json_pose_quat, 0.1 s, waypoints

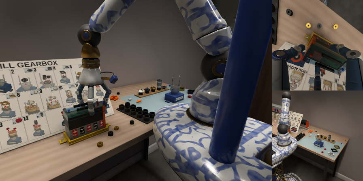R 333 322 104, 0 2 -100, -15 99 2, 79, tips 0 -47 146, 41 24 146, -42 24 146. Base. Camera -181 448 332, 81 -50 -30, -52 -85 2
{"arm": {"position": [0.333, 0.322, 0.104], "rotation": [0.000, -0.075, 0.997, 0.010], "gripper": 0.079, "thumb": [0.000, -0.047, 0.146], "index": [0.041, 0.024, 0.146], "middle": [-0.042, 0.024, 0.146]}, "base": [0.000, 0.000, 0.000]}

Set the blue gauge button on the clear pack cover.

{"arm": {"gripper": 0.088, "thumb": [0.000, -0.052, 0.146], "index": [0.045, 0.026, 0.147], "middle": [-0.045, 0.026, 0.146]}, "base": [0.000, -0.001, 0.000]}
